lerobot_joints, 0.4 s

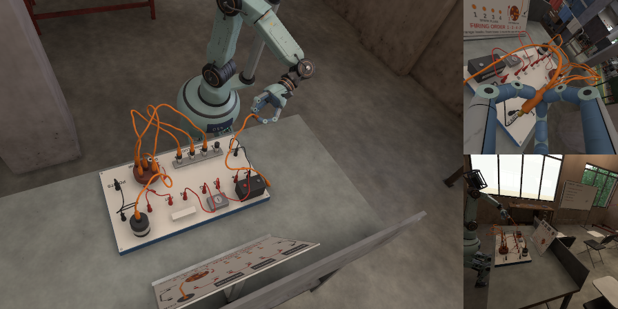R joints -30 -6 120 -70 89 -156, 370 -53 263, 29 -87 -40, -90 -39 20, 10, tips 0 -17 132, 8 7 130, -9 6 131. Torso joints 128. Base. Camera 1004 -530 1047, -52 33 -79, 43 90 10
{"j1.pos": -30.4, "j2.pos": -6.5, "j3.pos": 120.2, "j4.pos": -69.6, "j5.pos": 88.9, "j6.pos": -155.8, "grip.pos": 7, "thumb_x.pos": 0.0, "thumb_y.pos": -16.7, "thumb_z.pos": 131.8, "index_x.pos": 7.8, "index_y.pos": 7.3, "index_z.pos": 130.4, "middle_x.pos": -8.8, "middle_y.pos": 6.5, "middle_z.pos": 130.6, "t1.pos": 128.2, "forward.pos": 0.0, "left.pos": 0.0, "turn_left.pos": 0.0}

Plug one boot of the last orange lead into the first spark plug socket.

{"j1.pos": -21.5, "j2.pos": -2.6, "j3.pos": 131.4, "j4.pos": -73.2, "j5.pos": 86.7, "j6.pos": -141.1, "grip.pos": 0, "thumb_x.pos": 0.0, "thumb_y.pos": -1.7, "thumb_z.pos": 122.7, "index_x.pos": 2.5, "index_y.pos": -6.9, "index_z.pos": 120.0, "middle_x.pos": -3.1, "middle_y.pos": -6.2, "middle_z.pos": 122.2, "t1.pos": 128.3, "forward.pos": 0.0, "left.pos": -0.2, "turn_left.pos": 0.0}
